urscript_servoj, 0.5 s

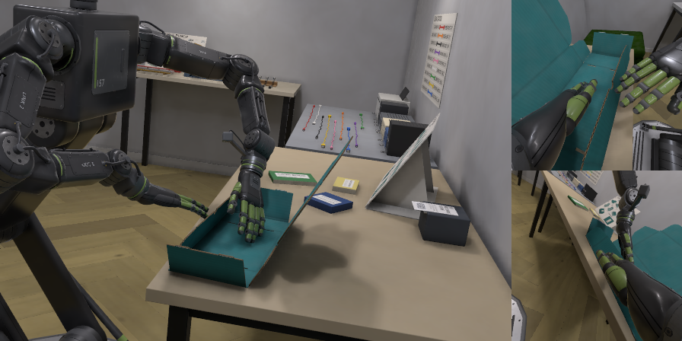R joints 34 54 -87 131 2 -40 48, 290 -55 779, 13 19 -97, 60 77 23, 30, tips 56 104 74, 27 143 97, 4 154 101, -29 138 104, -40 123 85. L joints 78 38 -114 94 112 -29 -2, 397 58 786, -47 -22 -86, -64 75 16, 30, tips 56 -104 74, 27 -144 97, 4 -153 102, -19 -138 104, -40 -122 85. Torso joints 418. Base. Camera 801 -1266 1293, -24 94 -26, 96 27 11
servoj([0.5996, 0.9340, -1.5237, 2.2838, 0.0366, -0.6906, 0.8453]) # right
rq_move(176) # right
set_thumb([0.056, 0.104, 0.074]) # right
set_index([0.027, 0.143, 0.097]) # right
set_middle([0.004, 0.154, 0.101]) # right
set_ring([-0.029, 0.138, 0.104]) # right
set_little([-0.040, 0.123, 0.085]) # right
servoj([1.3650, 0.6650, -1.9934, 1.6471, 1.9612, -0.5058, -0.0416]) # left
rq_move(176) # left
set_thumb([0.056, -0.104, 0.074]) # left
set_index([0.027, -0.144, 0.097]) # left
set_middle([0.004, -0.153, 0.102]) # left
set_ring([-0.019, -0.138, 0.104]) # left
set_little([-0.040, -0.122, 0.085]) # left
set_torso([0.418])
set_base([0.000, 0.000, 0.0000])

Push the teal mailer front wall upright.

servoj([0.1684, 1.0846, -1.3193, 2.3441, -0.5520, -0.5822, 1.1304]) # right
rq_move(177) # right
set_ring([-0.019, 0.145, 0.098]) # right
servoj([1.3989, 0.6656, -1.9945, 1.6671, 1.9653, -0.5480, -0.0023]) # left
set_thumb([0.055, -0.103, 0.075]) # left
set_index([0.027, -0.143, 0.097]) # left
set_middle([0.005, -0.153, 0.103]) # left
set_ring([-0.020, -0.138, 0.105]) # left
set_base([0.000, 0.000, -0.0002])
